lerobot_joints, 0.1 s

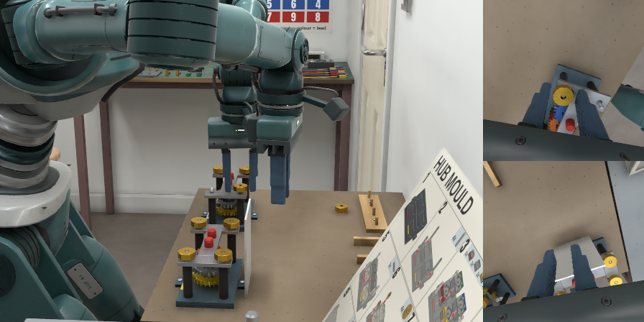R joints 101 58 -110 124 -91 78 -97, 370 -224 151, 0 0 -100, -29 -96 0, 21. L joints 96 14 -115 115 -95 66 -172, 327 12 87, 1 -1 -100, -100 3 -1, 33. Torso joints 397. Base. Camera 248 -1188 485, 6 96 -28, 100 -7 -1
{"right_j1.pos": 101.0, "right_j2.pos": 57.9, "right_j3.pos": -109.5, "right_j4.pos": 124.1, "right_j5.pos": -91.0, "right_j6.pos": 78.5, "right_j7.pos": -97.5, "right_grip.pos": 19, "left_j1.pos": 96.0, "left_j2.pos": 14.1, "left_j3.pos": -114.6, "left_j4.pos": 114.6, "left_j5.pos": -94.8, "left_j6.pos": 66.3, "left_j7.pos": -171.7, "left_grip.pos": 30, "t1.pos": 396.6, "forward.pos": 0.0, "left.pos": 0.0, "turn_left.pos": 0.0}

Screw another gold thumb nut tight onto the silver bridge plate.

{"right_j1.pos": 101.0, "right_j2.pos": 57.9, "right_j3.pos": -109.5, "right_j4.pos": 124.1, "right_j5.pos": -91.0, "right_j6.pos": 78.5, "right_j7.pos": -97.5, "right_grip.pos": 19, "left_j1.pos": 95.5, "left_j2.pos": 14.3, "left_j3.pos": -114.1, "left_j4.pos": 114.6, "left_j5.pos": -95.2, "left_j6.pos": 66.9, "left_j7.pos": -159.2, "left_grip.pos": 30, "t1.pos": 396.6, "forward.pos": -0.2, "left.pos": 0.1, "turn_left.pos": 0.0}
